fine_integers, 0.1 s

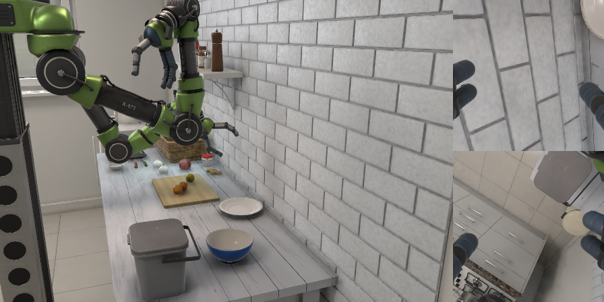R 312 -306 583, -27 -30 -92, 80 47 -38, 93, tips 0 -55 146, 12 55 147, -12 55 147. L 663 107 261, 78 -21 -58, -54 24 -81, 92, tips 0 55 146, 12 -54 147, -12 -54 147. Camera 145 -1403 692, 31 91 -28, 95 -33 -1
31152,-30557,58250,-14517,-26159,6114,9251,0,-5482,14562,1152,5479,14665,-1151,5479,14665,66305,10667,26092,-13591,19426,-9306,9203,0,5488,14565,1151,-5425,14665,-1152,-5425,14665

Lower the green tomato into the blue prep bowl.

33836,-34276,54196,-11237,-27034,7741,8406,0,-5066,14566,1151,5157,14670,-1152,5157,14670,64595,13337,23930,-12365,20522,-8412,8017,0,4869,14603,1152,-5011,14726,-1152,-5011,14726
